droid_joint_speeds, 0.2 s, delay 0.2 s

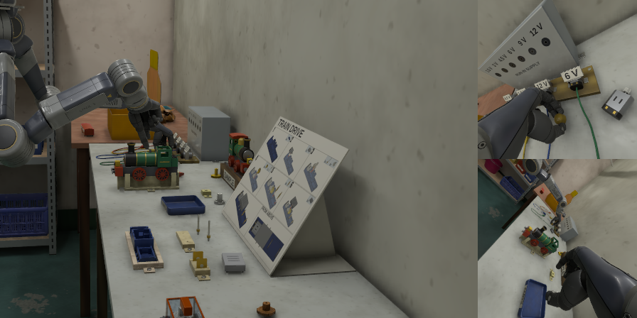R joints 65 37 -55 99 77 -88 -70, 469 -216 203, 30 14 -94, 21 96 20, 32, tips 14 14 124, 15 79 125, 6 43 74, -10 40 66, -21 39 60. L joints 36 39 -28 51 10 -50 12, 617 426 16, 0 0 -100, -91 -41 0, 16, tips 15 -32 124, 24 -63 125, 6 -63 125, -10 -40 64, -21 -39 57. Torso joints 652. Base. Camera 256 -1803 517, 28 94 -22, 96 -27 5

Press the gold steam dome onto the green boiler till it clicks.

[0.00, 0.00, 0.00, 0.00, 0.00, 0.00, 0.00, 0.67, 0.000, 0.000, 0.000, 0.000, 0.000, 0.000, 0.000, 0.000, 0.000, 0.000, 0.000, 0.000, 0.000, 0.000, 0.000, 0.34, -0.39, -0.10, 0.95, 0.44, -0.51, -0.92, 0.99, 0.000, 0.000, 0.000, 0.000, 0.000, 0.000, 0.000, 0.000, 0.000, 0.000, 0.000, -0.009, -0.001, -0.001, -0.006, 0.000, 0.000, 0.000, 0.00]
